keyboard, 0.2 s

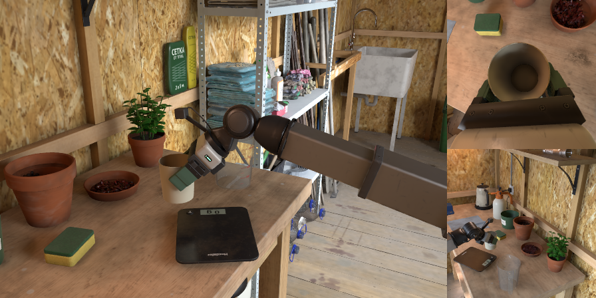R -97 395 880, -75 66 1, 1 -1 100, 75. Camera 529, 0 36 93, 100 0 0

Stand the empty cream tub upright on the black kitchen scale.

> d34 f14 s27 x5
